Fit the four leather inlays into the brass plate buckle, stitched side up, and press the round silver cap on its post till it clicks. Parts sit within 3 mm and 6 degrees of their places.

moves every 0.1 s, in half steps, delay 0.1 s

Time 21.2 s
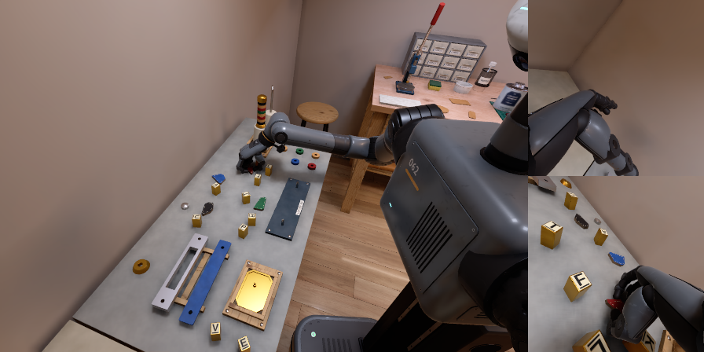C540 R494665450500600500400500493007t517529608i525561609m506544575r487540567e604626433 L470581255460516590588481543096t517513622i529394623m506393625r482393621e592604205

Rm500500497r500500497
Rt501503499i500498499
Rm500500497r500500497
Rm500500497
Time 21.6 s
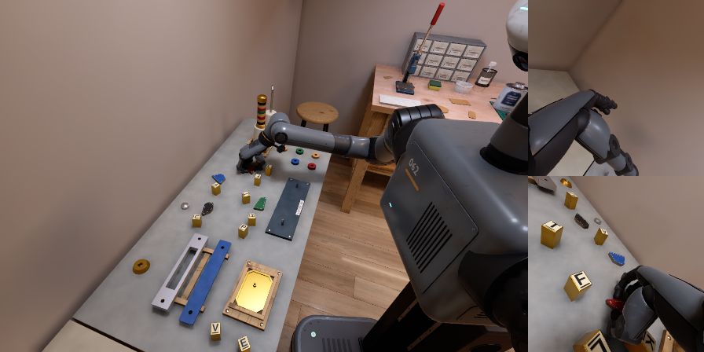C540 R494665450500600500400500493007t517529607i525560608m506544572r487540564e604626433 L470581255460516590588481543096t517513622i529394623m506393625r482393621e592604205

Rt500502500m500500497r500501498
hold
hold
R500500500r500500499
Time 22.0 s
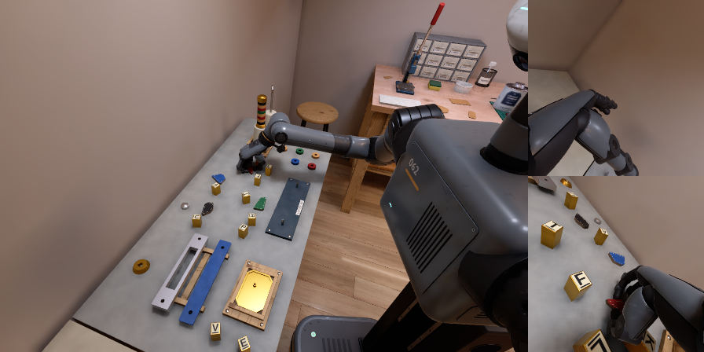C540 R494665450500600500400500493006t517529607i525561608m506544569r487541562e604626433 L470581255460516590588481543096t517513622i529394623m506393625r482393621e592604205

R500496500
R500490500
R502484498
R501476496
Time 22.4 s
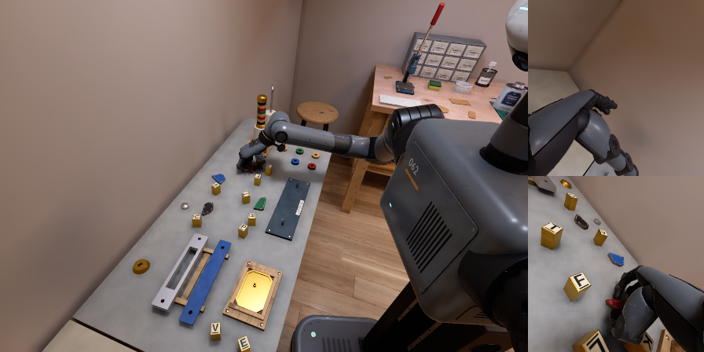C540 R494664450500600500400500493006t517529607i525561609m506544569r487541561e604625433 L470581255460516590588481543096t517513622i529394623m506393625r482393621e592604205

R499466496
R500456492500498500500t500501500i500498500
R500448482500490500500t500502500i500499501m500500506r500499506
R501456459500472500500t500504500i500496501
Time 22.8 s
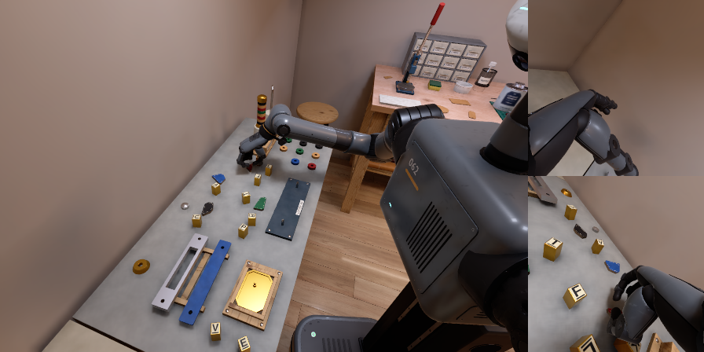C540 R494655448500600500400500491003t517531607i525558608m506544569r487541561e604624434 L470581255460516590588481543096t517513622i529394623m506393625r482393621e592604205

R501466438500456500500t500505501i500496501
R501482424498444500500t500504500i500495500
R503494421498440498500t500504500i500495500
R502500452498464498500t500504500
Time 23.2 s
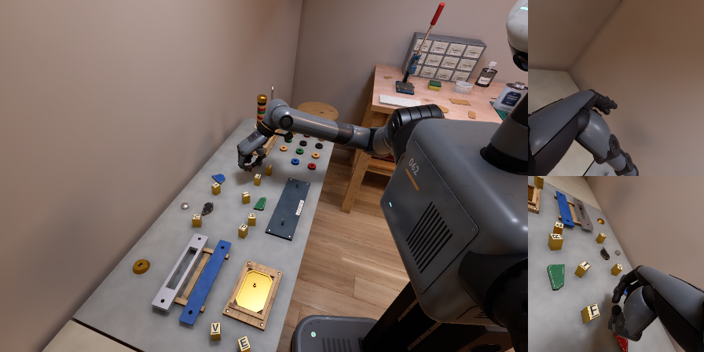C540 R494649434499600500410500457000t517536608i525553609m506544575r487540567e602620438 L470581255460516590588481543096t517513622i529394623m506393625r482393621e592604205

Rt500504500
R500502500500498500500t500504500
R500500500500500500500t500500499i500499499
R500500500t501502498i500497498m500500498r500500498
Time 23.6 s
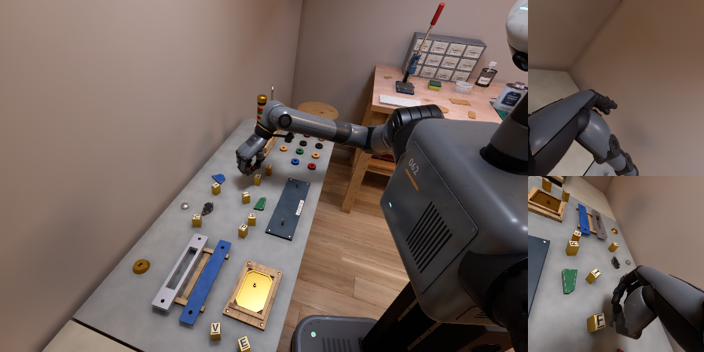C540 R494649430500600500415500447000t517539608i524551609m506544575r487540567e600619439 L470581255460516590588481543096t517513622i529394623m506393625r482393621e592604205

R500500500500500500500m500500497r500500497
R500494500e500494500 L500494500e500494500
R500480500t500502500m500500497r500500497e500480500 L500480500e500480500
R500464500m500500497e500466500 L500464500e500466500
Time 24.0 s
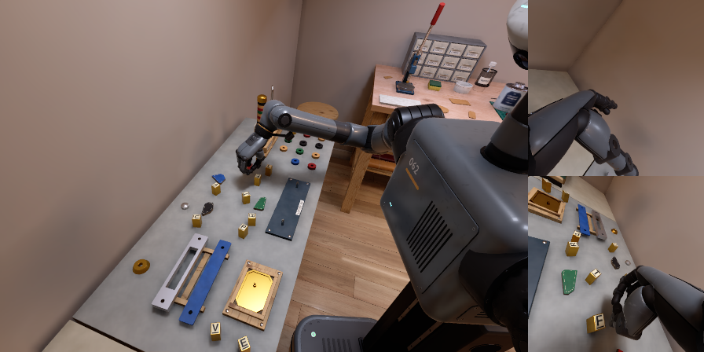C540 R494648430500600500415500448000t518539607i524550609m506544572r487540564e600619439 L470580255460516590588481543096t517513622i529394623m506393625r482393621e592604205

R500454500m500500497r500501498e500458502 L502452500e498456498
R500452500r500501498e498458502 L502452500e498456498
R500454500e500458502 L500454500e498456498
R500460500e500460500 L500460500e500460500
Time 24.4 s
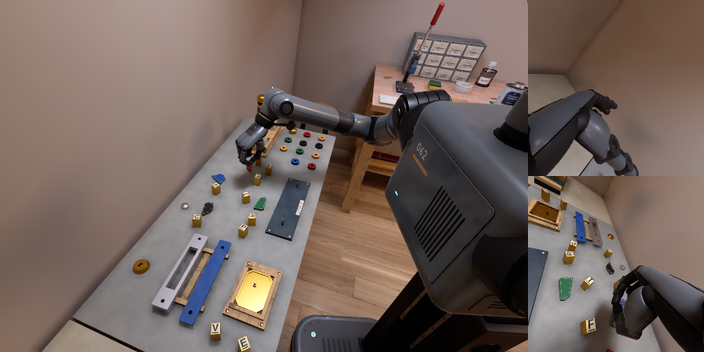C540 R494638430500600500415500448000t517539608i524550609m506544569r487541562e600610439 L471569255460516590588481543096t517513622i529394623m506393625r482393621e592595205

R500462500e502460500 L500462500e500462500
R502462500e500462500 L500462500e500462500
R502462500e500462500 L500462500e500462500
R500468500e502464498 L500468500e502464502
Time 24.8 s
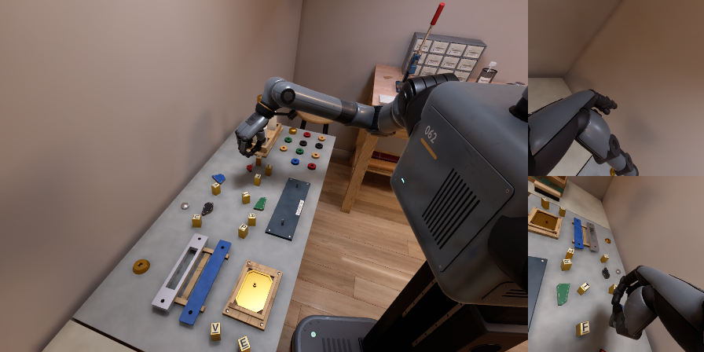C540 R494629430500600500415500448000t517539608i524550609m506544569r487541561e600601440 L470561255460516590588481543096t517513622i529394623m506393625r482393621e591586205

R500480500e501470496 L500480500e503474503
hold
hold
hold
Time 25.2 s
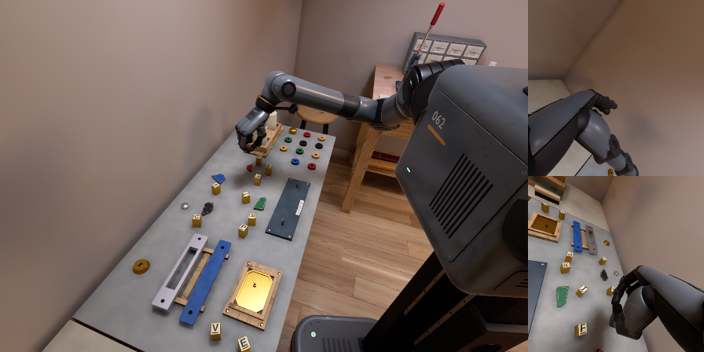C540 R494625430500600500415500447000t517539608i524550609m506544569r487541561e600595439 L470557255460516590588481543096t517513622i529394623m506393625r482393621e592581205

hold
Rt500501499
R500500502500496500500t500500499i500500499
R498502502500488500500t500494500i501507500m500500502r500500502
R498504502500476500500t500486501i501516501m500500505r500499505
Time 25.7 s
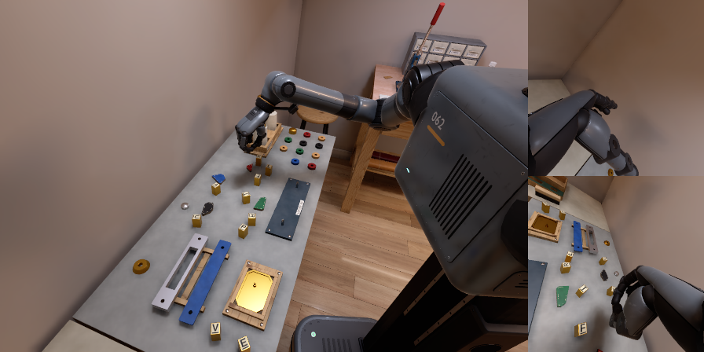C540 R494625430500600500416500446000t517539607i524550608m506544569r487541561e600596439 L470557255460516590588481543096t517513622i529394623m506393625r482393621e592581205

R499506504500466500500t501485501i502518501m500500505r500499505
R497508507500456500500m500500504
R496512509498446498500t500494500r500500502
R496512509498438498500r500500501
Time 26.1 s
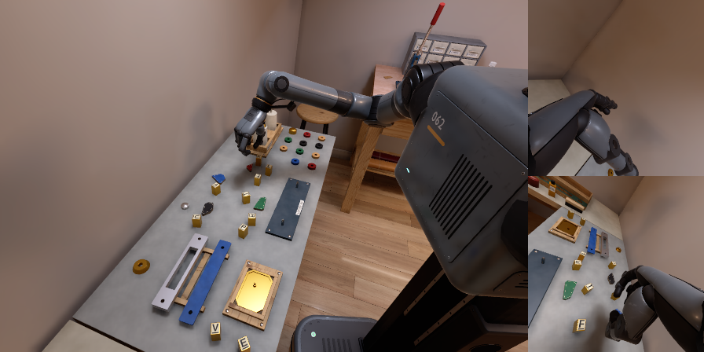C540 R494627431500600500431500427015t518525608i526568609m506544574r487540566e595594441 L470557255460516590588481543096t517513622i529394623m506393625r482393621e592581205

R496512509500434500500
R494512512500432500500
R496512509500432498500
R496512509500432498500
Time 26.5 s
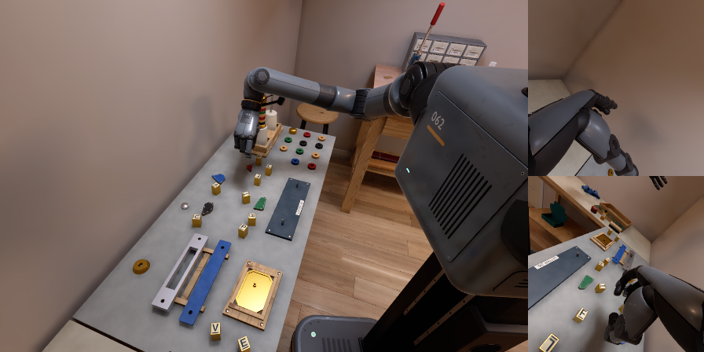C540 R493630432500600500474500403018t517522608i526570609m506544575r487540567e582590444 L470557255460516590588481543096t517513622i529394623m506393625r482393621e592581205

R496514509498432498500e435470504
R494514510498432500500e439452512
R494512512500432500500e441446509
R497514513500432500500e443452502
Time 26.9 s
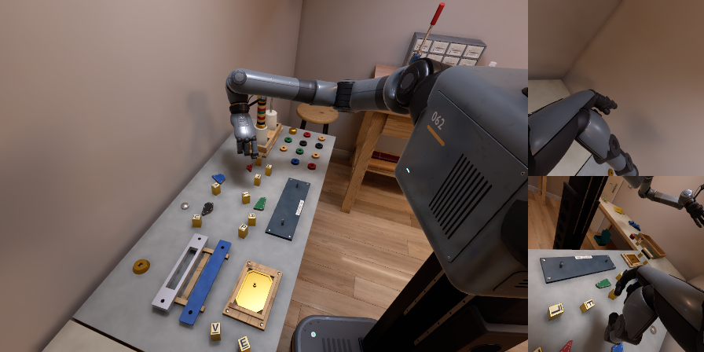C540 R492633434500600499527499404018t517522608i526570609m506544575r487540567e568583445 L470557255460516590588481543096t517513622i529394623m506393625r482393621e592581205

R498522519500432500500e446462496
R498534529500436498500e446470489
R499550541500442498500e451480484
R502556545500450500500e462492484
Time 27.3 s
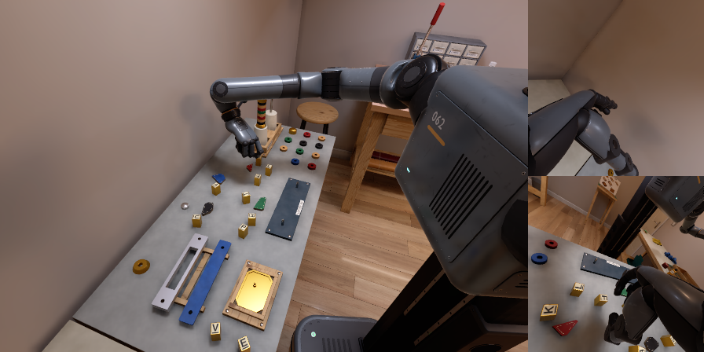C540 R491639438500600500571500429018t517522608i526570609m506544575r487540567e556574444 L470557255460516590588481543096t517513622i529394623m506393625r482393621e592581205

R503550540500462500500
R504540534500472500500
R501528524500480500500
R502520516500486500500
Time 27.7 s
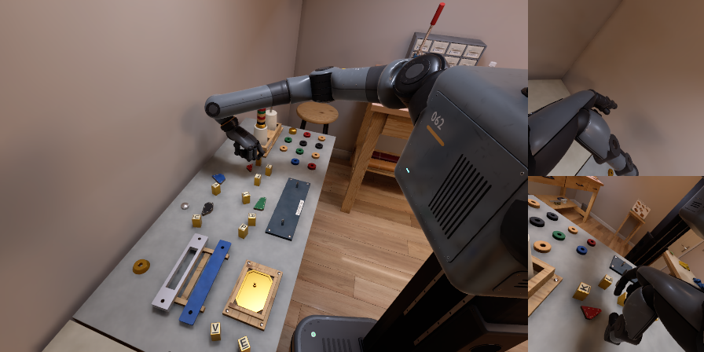C540 R491650447501600500589499454018t517522608i526570609m506544575r487540567e549575440 L470557255460516590588481543096t517513622i529394623m506393625r482393621e592581205

R502512508
R500506502500498502500
R500502500500498502500
hold
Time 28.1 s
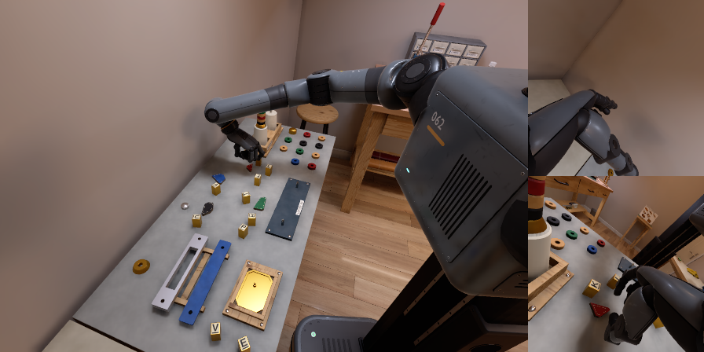C540 R491653450500600499592500460018t517522608i526570609m506544575r487540567e547576439 L470557255460516590588481543096t517513622i529394623m506393625r482393621e592581205

hold
hold
hold
R500508502
R501516506
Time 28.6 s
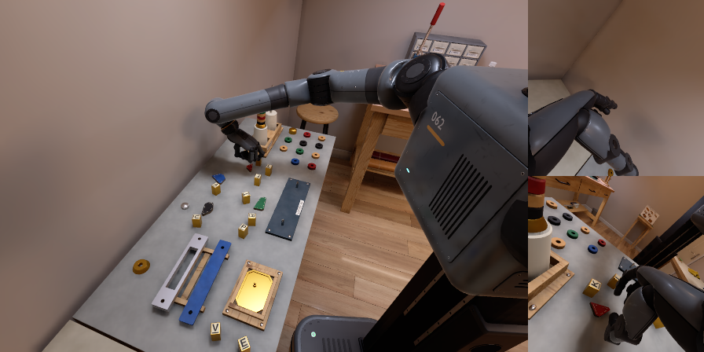C540 R491653450500600500592500461018t517522608i526570609m506544575r487540567e548576439 L470557255460516590588481543096t517513622i529394623m506393625r482393621e592581205

R501522506
R501526506
R501528506
R501524504
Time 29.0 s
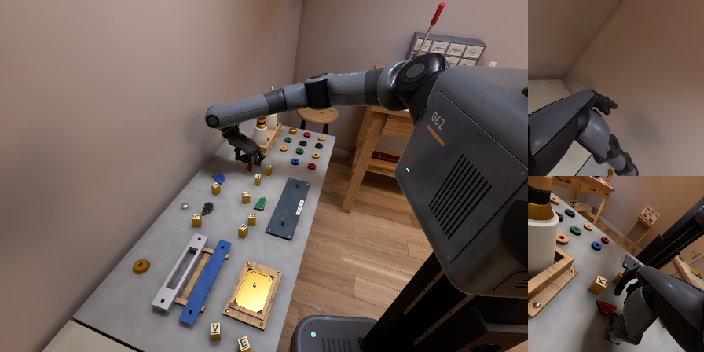C540 R492658451500600500592500461018t517522608i526570609m506544575r487540567e546578437 L470557255460516590588481543096t517513622i529394623m506393625r482393621e592581205

R501522504502500500500
R500524502
R500520500
R498512500
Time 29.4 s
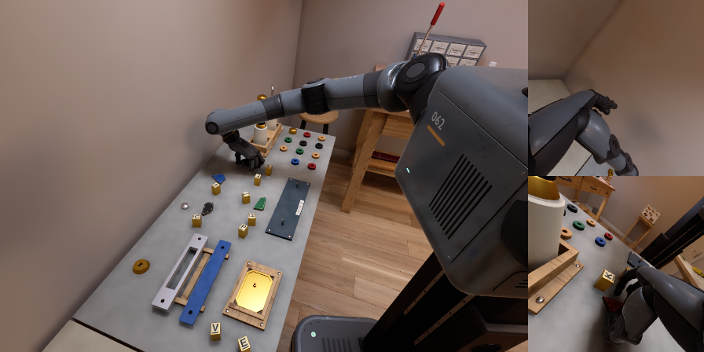C540 R492664452500600500592500461018t517522608i526570609m506544575r487540567e544581434 L470557255460516590588481543096t517513622i529394623m506393625r482393621e592581205

R498508500
R500506500
hold
hold
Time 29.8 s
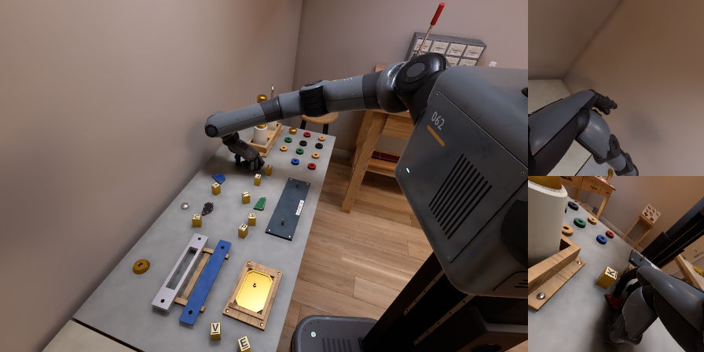C540 R492665452500600500592500461018t517522608i526570609m506544575r487540567e542582432 L470557255460516590588481543096t517513622i529394623m506393625r482393621e592581205

hold
hold
hold
R500502500
R500504500
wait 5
R502502500t500505500i500495500
hold
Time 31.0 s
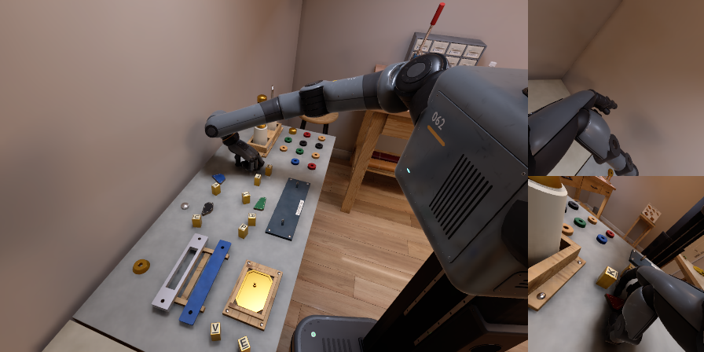C540 R492666452500600500592500461018t517523607i526570609m506544575r487540567e542582432 L470557255460516590588481543096t517513622i529394623m506393625r482393621e592581205

R502502500i500495500
Ri499495500
Ri500495500
Rt500502500i500495500
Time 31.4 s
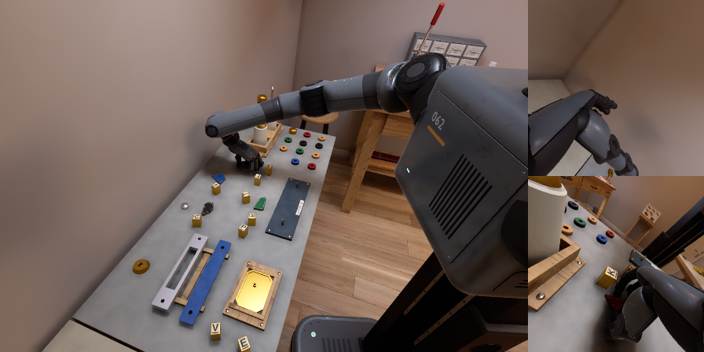C540 R492666452500600500592500461011t517527607i526564609m506544575r487540567e543582432 L470557255460516590588481543096t517513622i529394623m506393625r482393621e592581205

Rt500499500i500499500
Rt500500499i500499499m500500498r500500498
Rm500500497r500500497
Rt501503500i500497499
Rt500503500m500500497r500500497
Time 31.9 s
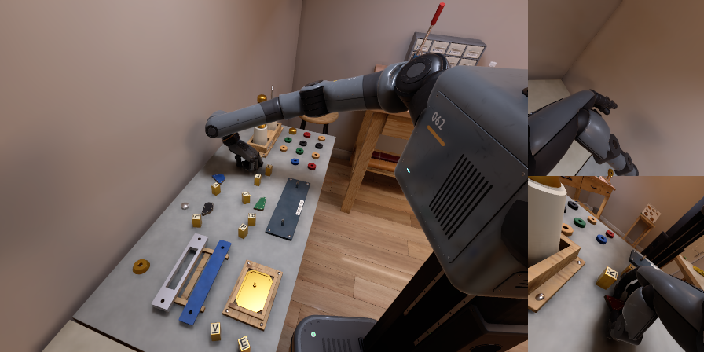C540 R492666452500600500592500461010t517527607i525562609m506544573r487540565e543582432 L470557255460516590588481543096t517513622i529394623m506393625r482393621e592581205

hold
hold
Rm500500498r500501499
hold
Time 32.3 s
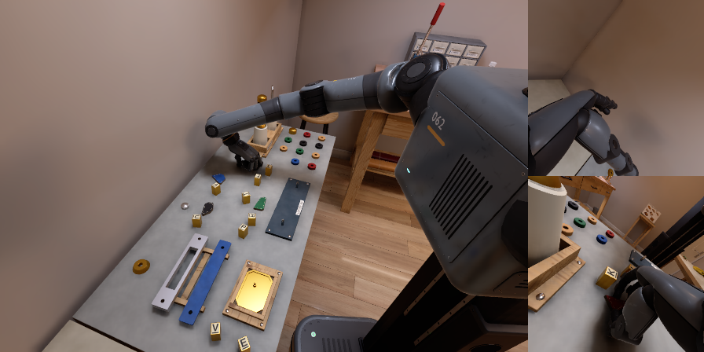C540 R492666452500600500592500461008t517528607i525561609m506544570r487540562e543582432 L470557255460516590588481543096t517513622i529394623m506393625r482393621e592581205

R502498500
R502494498
R500488498
R500480498
R502470498
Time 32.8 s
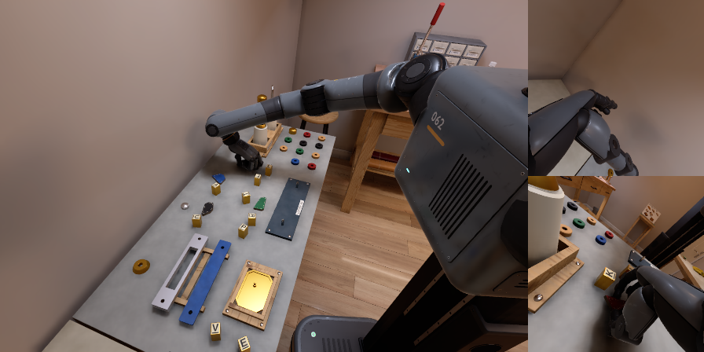C540 R492664451500600500592500461008t517528608i525562609m506544569r487541562e544581433 L470557255460516590588481543096t517513622i529394623m506393625r482393621e592581205

R503460493
R503446485500508500500
R502440471500520500500
R501456451500540500500
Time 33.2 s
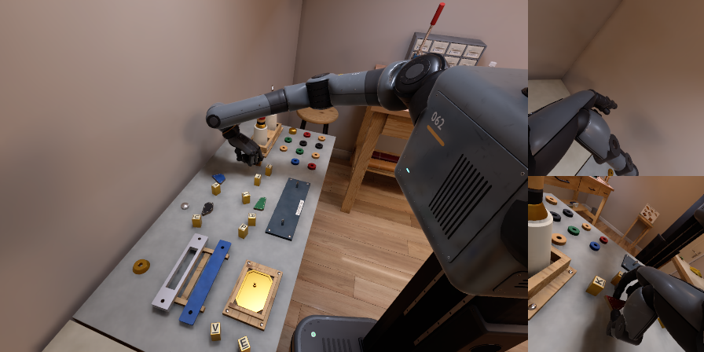C540 R492655449500600501591500459008t517528608i525562609m506544569r487541562e548577439 L470557255460516590588481543096t517513622i529394623m506393625r482393621e592581205

R503482432500556500500e531490522
R502496426500564500500
R501500424498566500500
R503502423498566500500
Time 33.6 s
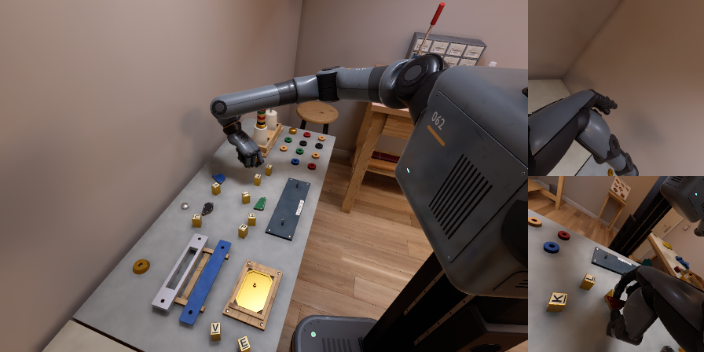C540 R492649436500600501569501428008t517528608i525562609m506544569r487541562e555575444 L470557255460516590589481543096t517513622i529394623m506393625r482393621e592581205

R504502425500566502500
R503502423500566502500
R503502423498566502500
R501504424498566502500e545484517
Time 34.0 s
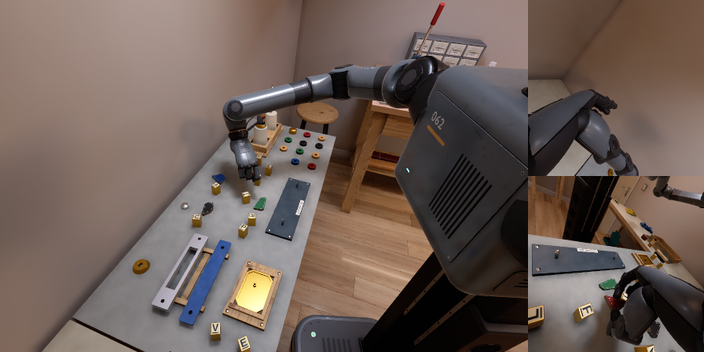C540 R493649419501600501526501403008t517528608i525562609m506544569r487541562e566574448 L470557255460516590589481543096t517513622i529394623m506393625r482393621e592581205

R501504424500568502500
R502504426500566502500
R502504426500566502500
R502502428500566502500
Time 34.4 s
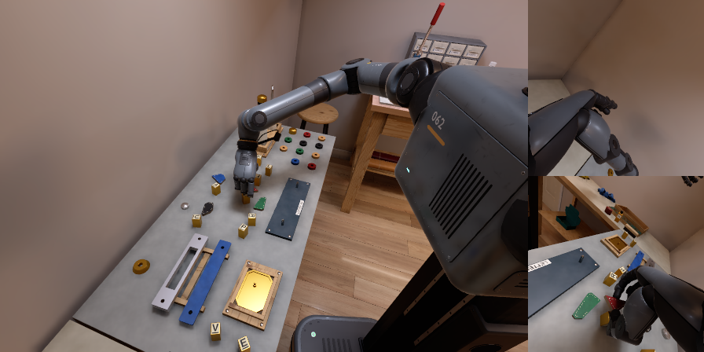C540 R493649403501600501476501403008t517528608i525562609m506544569r487541562e575571451 L470557255460516590589481543096t517513622i529394623m506393625r482393621e592581205

R500500428498564502500
R499500424499564504500
R501500422501564504500
R501500424501564504500e537614453
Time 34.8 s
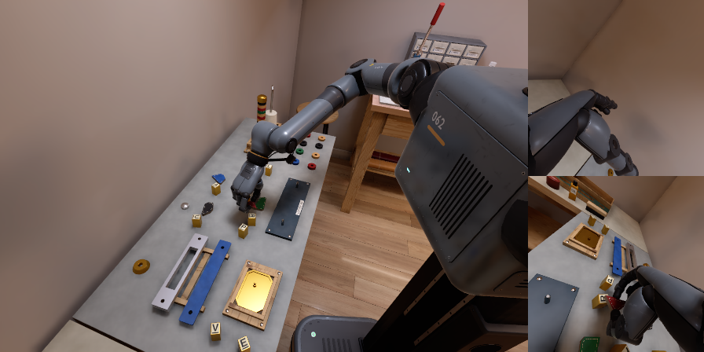C540 R494649387501600500434501425008t517528608i525562609m506544569r487541562e580574451 L470557255460516590588481543096t517513622i529394623m506393625r482393621e592581205

R498498425501564504500e534628431
R498498425501566504500e522622413
R499500424501568504500e507610402
R499500422503568503500
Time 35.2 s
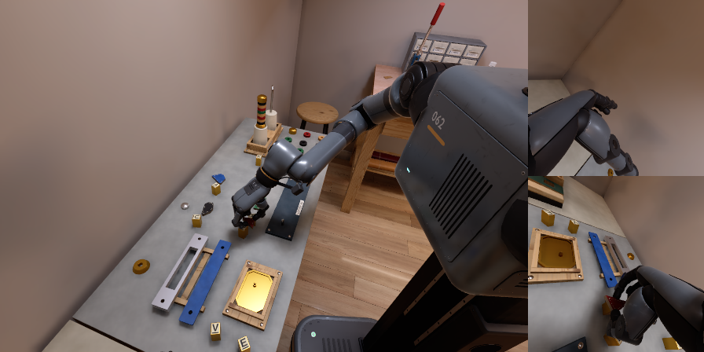C540 R495649371501600499406501465008t517528608i525562609m506544569r487541562e586599438 L470557255460516590589481543096t517513622i529394623m506393625r482393621e592580205

R499498424502566502500
R499498422500564502500
R501500424502564502500
R501498424502564502500
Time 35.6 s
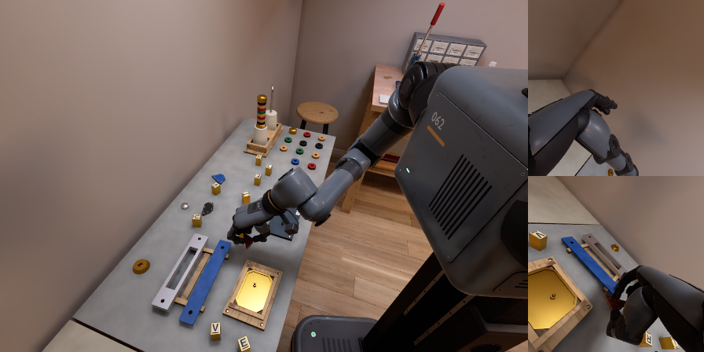C540 R495649355500600499401501515008t517528608i525562609m506544569r487541562e584617414 L470557255460516590588481543096t517513622i529394623m506393625r482393621e592581205

R502500426502560502500
R501506432500546502500e471510406
R501510442500532502500e476502431
R501512457500518500500
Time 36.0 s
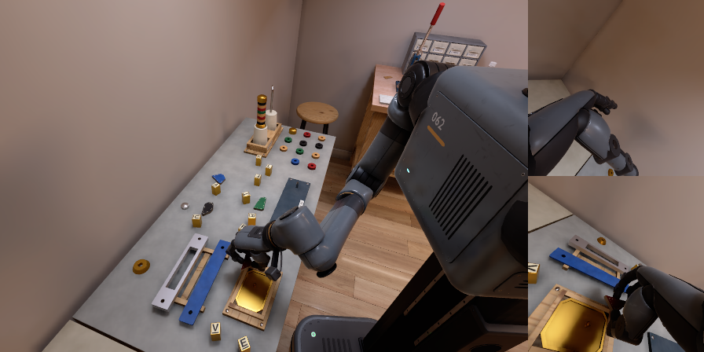C540 R495650339500600500417500556008t517528608i525562609m506544569r487541562e577623389 L470557255460516590588481543096t517513622i529394623m506393625r482393621e592581205

R502514471
R502510483500500500500
R500506492
R499502496
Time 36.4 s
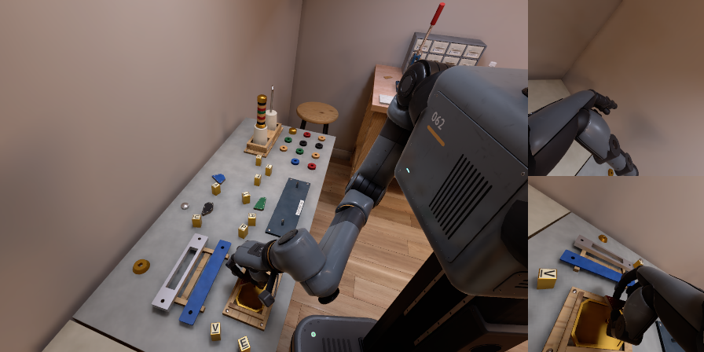C540 R496653331500600500422500562008t517528608i525562609m506544569r487541562e575623381 L470557255460516590588481543096t517513622i529394623m506393625r482393621e592581205

hold
hold
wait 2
R500506500
R500512500498502500500
